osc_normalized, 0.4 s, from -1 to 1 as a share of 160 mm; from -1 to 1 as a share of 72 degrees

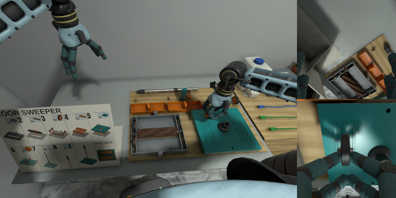R 336 -384 121, -16 2 -99, -20 -98 1, 6, tips 19 -12 130, 19 10 130, -19 7 129, -19 -3 129. L 558 98 340, 0 0 -100, 64 -77 0, 112, tips 19 66 131, 19 -66 131, -19 -66 131, -19 66 131. Base. Camera 126 -21 622, 59 -16 -79, -26 -97 0

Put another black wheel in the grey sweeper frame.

[-0.217, 0.569, -0.012, 0.010, 0.058, 0.002, 1.00, 0.000, 0.000, 0.000, 0.000, 0.000, 0.000, 0.000, 0.000, 0.000, 0.000, 0.000, 0.000, 0.000, 0.000, 0.000, 0.000, 0.000, 0.000, -1.00, 0.000, 0.000, 0.000, 0.000, 0.000, 0.000, 0.000, 0.000, 0.000, 0.000, 0.000, 0.000, 0.000, 0.000, 0.000]
